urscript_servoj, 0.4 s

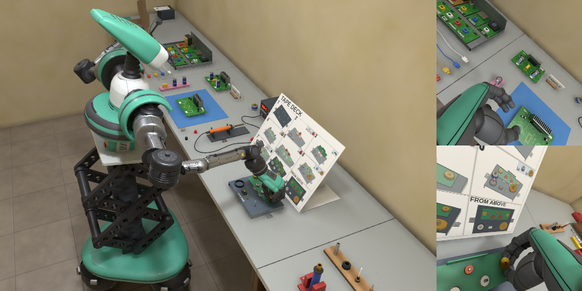R joints 85 102 -86 116 53 -61 71, 436 -519 45, -1 1 -100, 73 -68 -1, 8, tips 7 33 122, 23 58 125, 6 54 124, -10 42 56, -22 42 51. L joints 139 128 -101 128 93 -83 80, 363 424 200, 33 -72 -61, -53 -68 51, 32, tips 15 -24 124, 24 -70 125, 6 -70 125, -10 -40 66, -21 -39 60. Torso joints 191. Base. Camera -209 -1427 1096, 33 73 -60, 91 -41 2
servoj([1.4783, 1.7748, -1.5093, 2.0276, 0.9183, -1.0706, 1.2352]) # right
rq_move(234) # right
set_thumb([0.007, 0.033, 0.122]) # right
set_index([0.023, 0.058, 0.125]) # right
set_middle([0.006, 0.054, 0.124]) # right
set_ring([-0.010, 0.042, 0.056]) # right
set_little([-0.022, 0.042, 0.051]) # right
servoj([2.4198, 2.2284, -1.7562, 2.2286, 1.6289, -1.4500, 1.4022]) # left
rq_move(171) # left
set_thumb([0.015, -0.024, 0.124]) # left
set_index([0.024, -0.070, 0.125]) # left
set_middle([0.006, -0.070, 0.125]) # left
set_ring([-0.010, -0.040, 0.066]) # left
set_little([-0.021, -0.039, 0.060]) # left
set_torso([0.191])
set_base([0.000, 0.000, 0.0000])

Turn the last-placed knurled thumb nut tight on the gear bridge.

servoj([1.4598, 1.4627, -1.4363, 1.8494, 0.9313, -1.7425, 2.0584]) # right
rq_move(255) # right
set_thumb([0.015, 0.042, 0.120]) # right
set_index([0.022, 0.052, 0.123]) # right
set_middle([0.006, 0.050, 0.122]) # right
set_ring([-0.010, 0.043, 0.055]) # right
set_little([-0.021, 0.041, 0.051]) # right
servoj([2.4196, 2.2248, -1.7581, 2.2274, 1.6281, -1.4486, 1.4044]) # left
set_thumb([0.015, -0.023, 0.124]) # left
set_index([0.024, -0.071, 0.125]) # left
set_little([-0.022, -0.039, 0.059]) # left
